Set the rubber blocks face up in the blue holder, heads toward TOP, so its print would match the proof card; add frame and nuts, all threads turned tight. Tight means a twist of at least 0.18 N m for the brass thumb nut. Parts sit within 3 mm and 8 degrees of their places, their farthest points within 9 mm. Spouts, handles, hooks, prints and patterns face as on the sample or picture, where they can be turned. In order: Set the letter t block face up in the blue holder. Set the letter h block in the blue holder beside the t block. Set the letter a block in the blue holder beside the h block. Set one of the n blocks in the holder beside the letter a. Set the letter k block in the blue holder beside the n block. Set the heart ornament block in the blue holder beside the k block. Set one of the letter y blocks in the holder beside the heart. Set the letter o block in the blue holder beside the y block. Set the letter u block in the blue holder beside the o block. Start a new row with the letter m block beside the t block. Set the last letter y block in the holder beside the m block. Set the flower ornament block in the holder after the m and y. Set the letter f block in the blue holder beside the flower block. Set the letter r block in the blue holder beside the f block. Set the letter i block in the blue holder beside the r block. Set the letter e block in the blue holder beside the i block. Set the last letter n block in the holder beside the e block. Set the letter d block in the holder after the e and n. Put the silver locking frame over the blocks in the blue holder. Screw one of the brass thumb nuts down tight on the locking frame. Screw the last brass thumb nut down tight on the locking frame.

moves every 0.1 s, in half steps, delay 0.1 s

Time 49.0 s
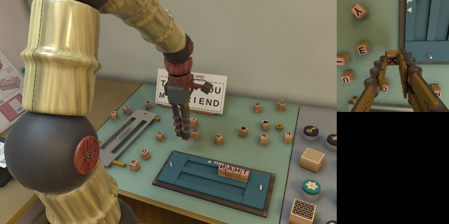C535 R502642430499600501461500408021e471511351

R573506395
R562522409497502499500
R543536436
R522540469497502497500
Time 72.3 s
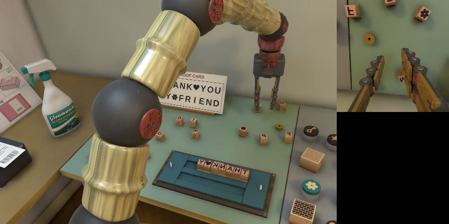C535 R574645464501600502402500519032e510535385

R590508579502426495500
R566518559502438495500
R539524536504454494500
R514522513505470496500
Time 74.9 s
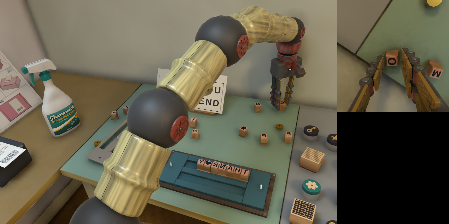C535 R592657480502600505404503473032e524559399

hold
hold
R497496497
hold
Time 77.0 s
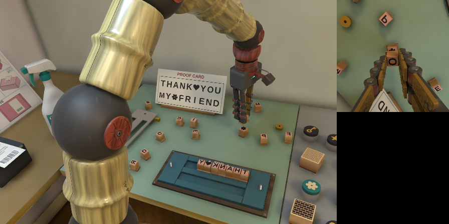C535 R547642444501600506426504433021e494521370

R391498416498468501500
R389496417498470501500
R389496417499472503500
R388496415499472503500
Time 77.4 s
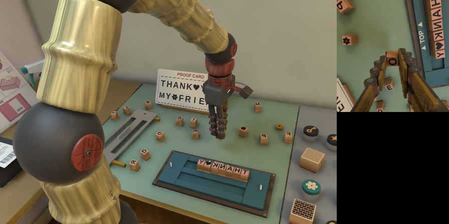C535 R525642427500600505442505418021e480513354

R398508422499474503500
R414524434498478501500
R442538459498484501500
R471542482499492503500
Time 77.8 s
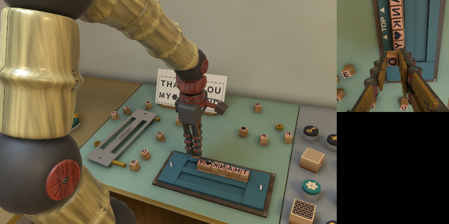C535 R506646413500600505457505410021e469509340

R493530499
R502514499499500503500
hold
hold
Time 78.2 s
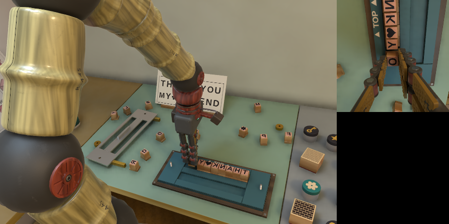C535 R504651412498600505459504409021e470510342

R499496498
hold
hold
R502498499
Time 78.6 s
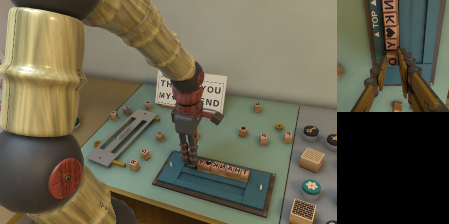C535 R504651412498600505458504409021e470510342

R504498500
hold
hold
R499498498
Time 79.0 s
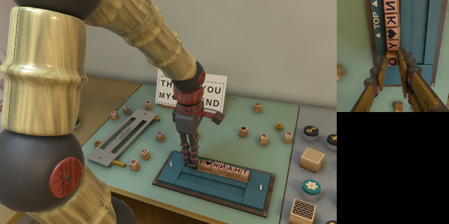C535 R505651412498600505458504409021e470510342

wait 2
R501502497
R504506494
R505508496
R504506498
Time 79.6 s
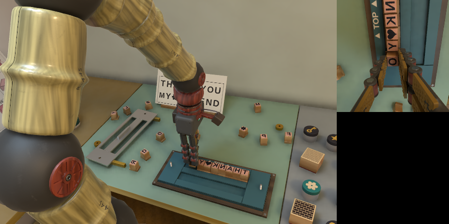C535 R505652412498600505458504409021e470511343

R502508499
R501510497
R501510497
R501508497
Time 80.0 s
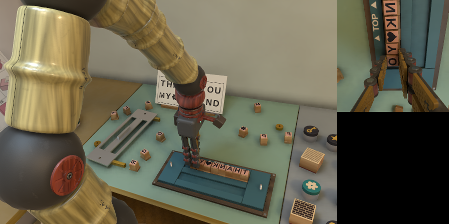C535 R506654412498600505458504409021e471511344

R501504497
R501500497500500500497
hold
hold
hold
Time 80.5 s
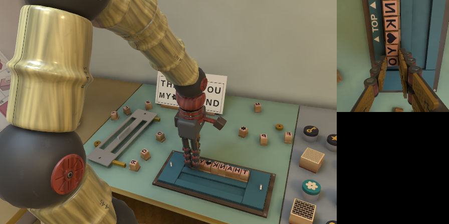C535 R506655412498600504458503409021e472511345

hold
hold
R499500498500500500511
hold
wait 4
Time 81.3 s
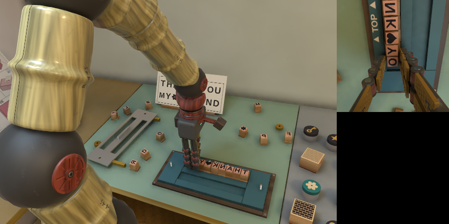C535 R506656412498600504458503409030e472512345

hold
hold
R500488496
R500472496
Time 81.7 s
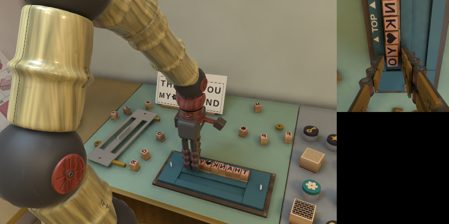C535 R506656412498600504458503409032e472512345

R497454514500514500500
R492444547498536501500
R486452586496558502500
R482474612496572502500
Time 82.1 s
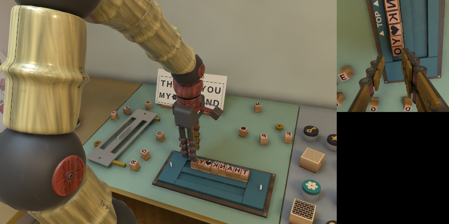C535 R505647417499600504445503417032e470510343

R477492627496580502500
R475498627498586501500
R475498627499588503500
R477498625501588502500
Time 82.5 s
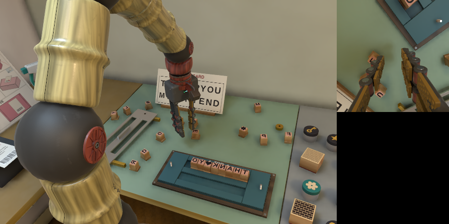C535 R500645443500600501409500458032e473513359

R479502620501584502500
R480510608500580500500
R485520578500570500500
R491526545502554499500
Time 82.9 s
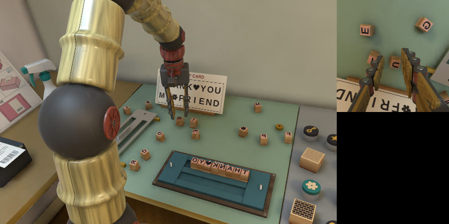C535 R496647466500600500401500514032e475520378

R497522514502534499500
R500510500502516499500
hold
hold
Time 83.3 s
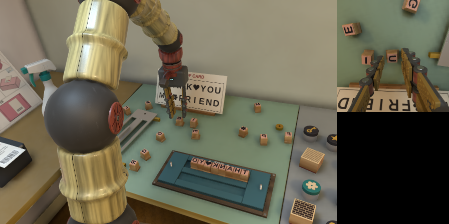C535 R495651470500600500406501535032e475524384

hold
R502506499
R502514499
R501520497
R501520497
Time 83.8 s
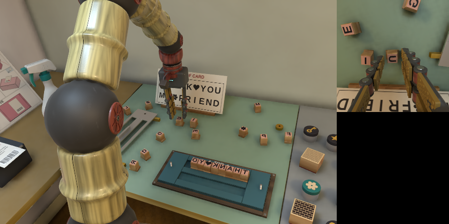C535 R495653470500600500406500534032e475525384

R500520496
R501516497
R501508497
hold
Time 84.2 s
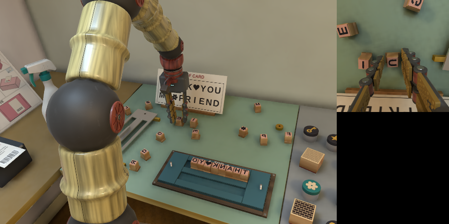C535 R495657470500600500406500534032e476526386

hold
hold
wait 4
R500496496500500500486
hold
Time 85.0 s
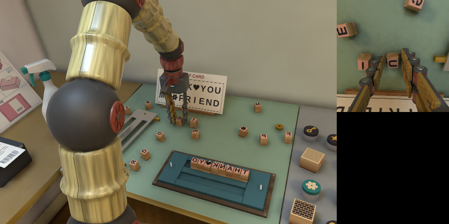C535 R495658470500600500406500534032e476527386

hold
hold
hold
hold
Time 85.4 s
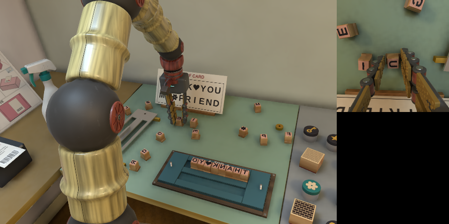C535 R495657469500600500406500534027e476526386

hold
hold
R500486500501502502500
R500466500501504502500
R501442487500520500500
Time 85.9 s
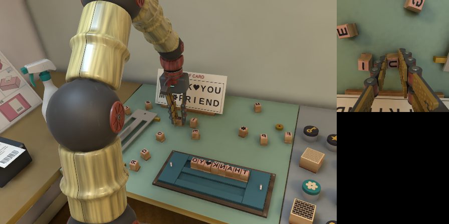C535 R495657469500600500406500535021e476526386

R502422464500548500500
R505426430500574500500
R510452396500592500500
R510482370498602501500
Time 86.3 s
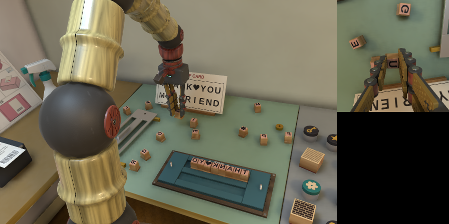C535 R496644463500600501420500560021e474519376

R512496363498608501500
R512498363497608499500
R512500363497606499500
R510510374498598501500
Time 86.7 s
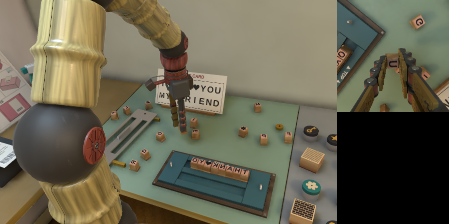C535 R498642437500600501479499598021e471512356

R507526393498586501500
R506540426497562499500e499496483
R502544464497532499500
R501534491
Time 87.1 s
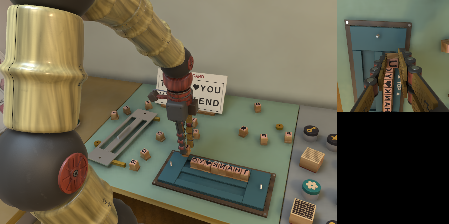C535 R499647416500600501537500593021e469510343

hold
R501500497
hold
hold
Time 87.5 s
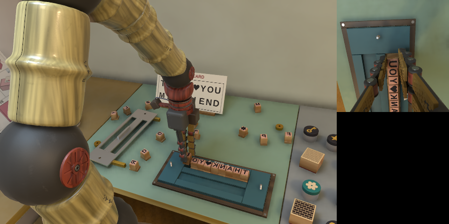C535 R500652415500600500541500591021e470510346

R501500497
R504504498
R503506497
R503506497
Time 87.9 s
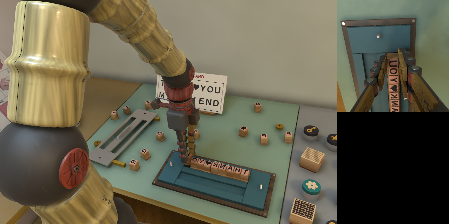C535 R500652415500600500541500591021e470510346

R502504495
R503504497
R501506497
R499508498
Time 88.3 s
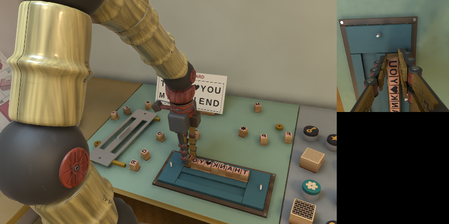C535 R500654414500600500541500591021e470511347

R499508498
R499506498
R499504498
hold
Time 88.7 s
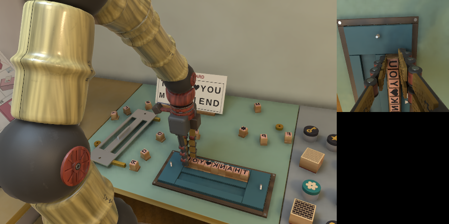C535 R500656414500600500541500591021e471511348

hold
R499500498500500500511
hold
hold
hold
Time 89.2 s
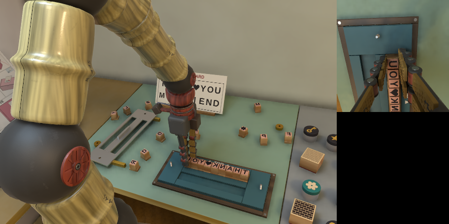C535 R500656414500600500541500591021e471511348

hold
hold
R501486497
R501466497
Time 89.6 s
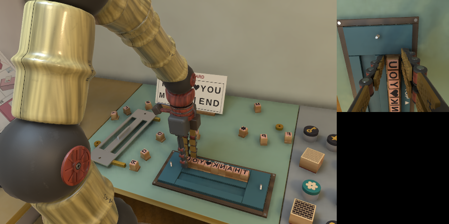C535 R500656414500600500541500591032e471511348

R518448516500496500500
R546444543500492500500
R579456573500488500500
R596478590500486500500
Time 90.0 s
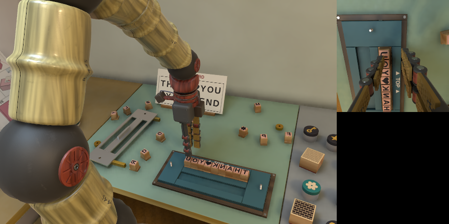C535 R506647420500600500538500593032e471510347

R603494596500484500500
R606498597500482500500
R606496597502480499500
R606496597501480497500
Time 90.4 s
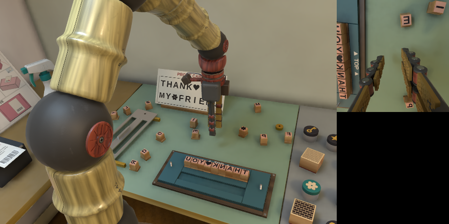C535 R526645439499600499527501596032e482515363

R604498597501480497500
R604498597501482497500
R604498597504482498500
R604496597504482498500
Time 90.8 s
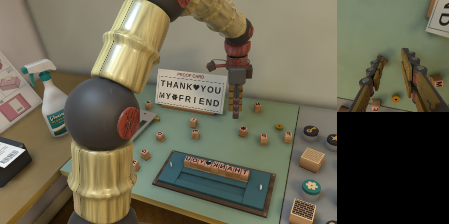C535 R547645459499600499514502599032e496526380

R598500593504482498500
R588508586501484497500
R567518565501486497500
R540526539503490497500
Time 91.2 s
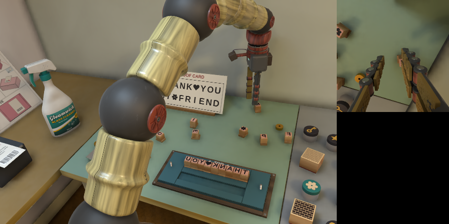C535 R567647477499600499502501600032e509541394

R515522515
R501510502
hold
hold
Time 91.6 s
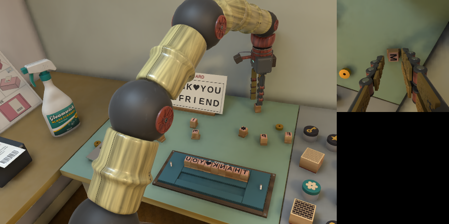C535 R570651481500600500499500600032e513548399

R499498498500498500500
hold
R499496498
R497494499
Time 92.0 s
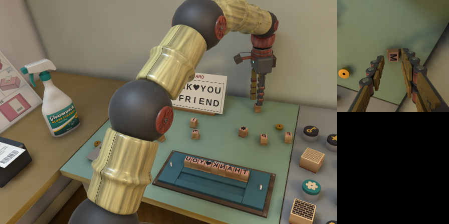C535 R570651481500600500498500600032e513548399

hold
R495494498
R495494498
R495494498
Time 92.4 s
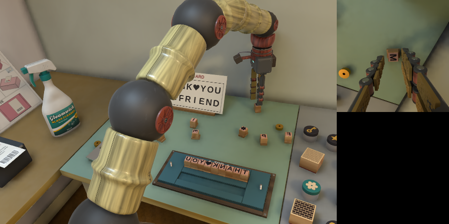C535 R570651481500600500498500600032e513548399

hold
R497496499
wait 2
R497502499
R496510500500502500500
R495518498
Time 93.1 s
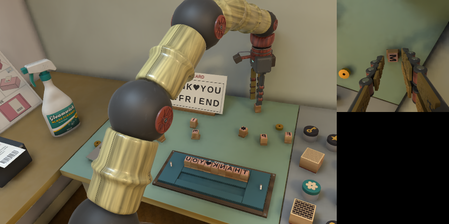C535 R570651481500600500498500600032e513548399

R497520499
R499518498
R499516498
R497508497
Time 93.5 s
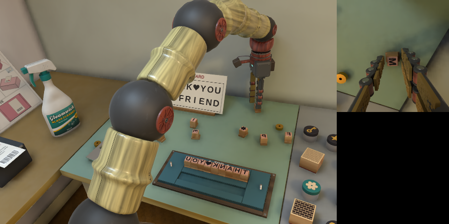C535 R570656481500600500499500600032e513550400

hold
hold
hold
hold
hold
